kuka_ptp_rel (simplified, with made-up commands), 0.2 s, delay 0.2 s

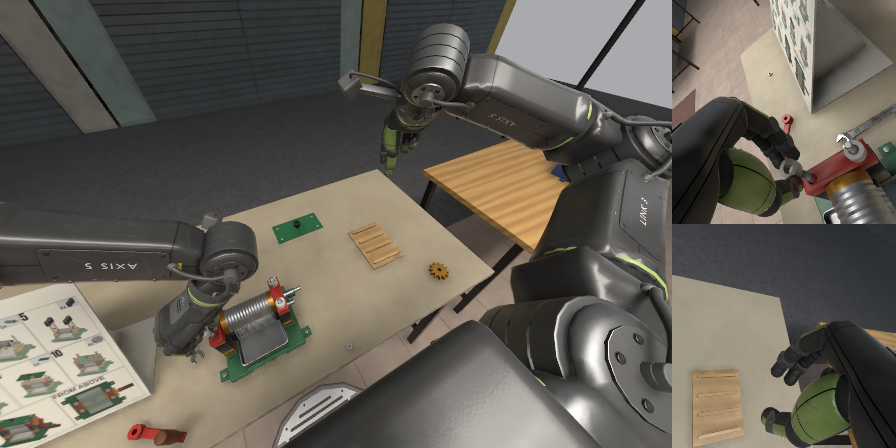R joints 110 71 -82 125 -107 105 -99, 414 -337 1156, 1 1 -100, 82 -57 0, 29, tips 15 24 125, 24 69 126, 6 69 125, -10 40 66, -22 39 59. L joints 109 12 -113 119 -76 103 10, 328 111 989, 1 3 -100, -1 -100 -3, 12, tips 15 -33 124, 24 -60 125, 6 -60 125, -10 -43 56, -22 -42 51. Torso joints 453. Base. Head -28 47. Camera 93 -39 1422, 60 -32 -73, -47 -88 0

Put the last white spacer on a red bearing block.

L: PTP_REL {A1 -1.11, A2 -0.52, A3 -0.84, A4 -0.31, A5 -1.26, A6 -0.66, A7 0.59}
L: GRIP(0.0)
